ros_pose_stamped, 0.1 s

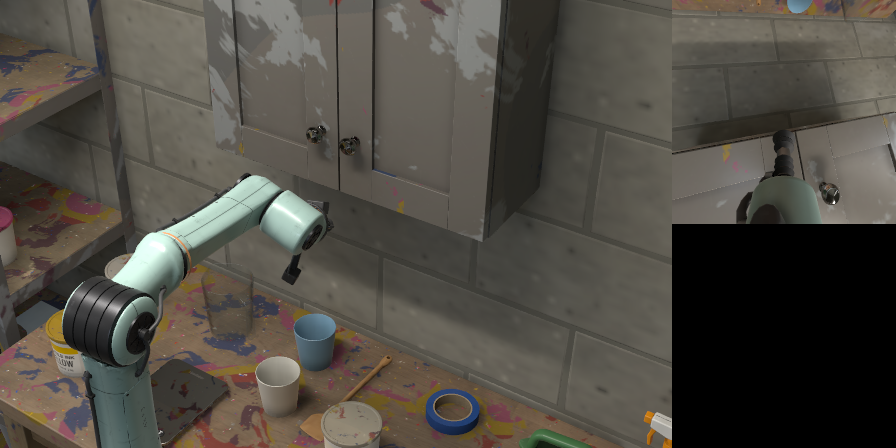R 775 -44 1422, 79 25 -55, -32 95 -2, 40. Camera -450 -933 2448, 68 48 -56, 57 -82 -2
pose: {position: {x: 0.7747, y: -0.0435, z: 1.4222}, orientation: {x: -0.147, y: 0.869, z: 0.065, w: 0.468}}
gripper: {position: 0.0400}

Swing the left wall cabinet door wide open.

pose: {position: {x: 0.7888, y: -0.0230, z: 1.4322}, orientation: {x: -0.131, y: 0.831, z: 0.082, w: 0.534}}
